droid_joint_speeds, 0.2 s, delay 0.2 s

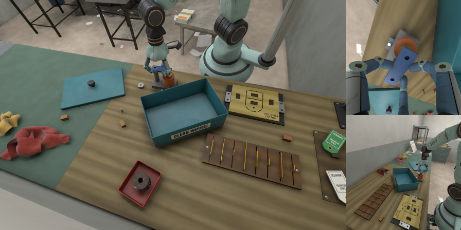R joints 27 -1 118 7 53 -47, 323 -161 97, 1 1 -100, 96 28 1, 32, tips 0 -31 132, 17 11 131, -18 11 131. Torso joints 167. Base. Camera 747 232 619, -42 -35 -84, -56 83 -6

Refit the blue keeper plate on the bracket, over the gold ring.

[-0.02, 0.02, 0.07, -0.01, -0.13, -0.03, 0.88, 0.000, 0.000, 0.000, 0.000, 0.000, 0.000, 0.000, 0.000, 0.000, 0.000, 0.000, 0.000, 0.00]
